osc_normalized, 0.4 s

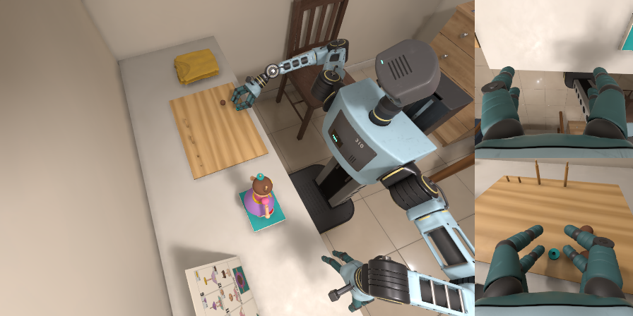R 353 -467 54, 87 15 -47, 17 -99 0, 30, tips 19 -23 131, 19 23 131, -19 23 131, -19 -23 131. L 377 361 211, 0 0 -100, 0 -100 0, 112, tips 19 66 131, 19 -66 131, -19 -66 131, -19 66 131. Base. Camera 635 244 945, -16 -43 -89, -92 39 -2

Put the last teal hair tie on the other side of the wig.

[0.002, -0.007, -0.040, 0.000, 0.002, -0.014, 0.46, 0.000, 0.000, 0.000, 0.000, 0.000, 0.000, 0.000, 0.000, 0.000, 0.000, 0.000, 0.000, 0.000, 0.000, 0.000, 0.000, 0.000, 0.000, -1.00, 0.000, 0.000, 0.000, 0.000, 0.000, 0.000, 0.000, 0.000, 0.000, 0.000, 0.000, 0.000, 0.000, 0.000, 0.000]
